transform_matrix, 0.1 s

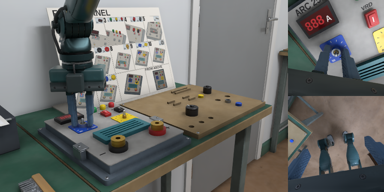R 412 -63 270, 0 0 -100, 0 -100 0, 110. L 243 637 36, 0 0 -100, -12 -99 0, 24. Base. Camera -338 581 269, 94 -14 -30, -15 -99 -1
right matrix: 1.000 0.000 0.000 0.412 0.000 -1.000 0.000 -0.063 0.000 0.000 -1.000 0.270; gripper: 0.110
left matrix: 0.993 -0.120 0.001 0.243 -0.120 -0.993 -0.001 0.637 0.002 0.001 -1.000 0.036; gripper: 0.024
base: 0.000 0.000 0.000

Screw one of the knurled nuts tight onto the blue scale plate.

left matrix: 0.993 -0.119 0.001 0.243 -0.119 -0.993 -0.001 0.637 0.002 0.001 -1.000 0.036; gripper: 0.000
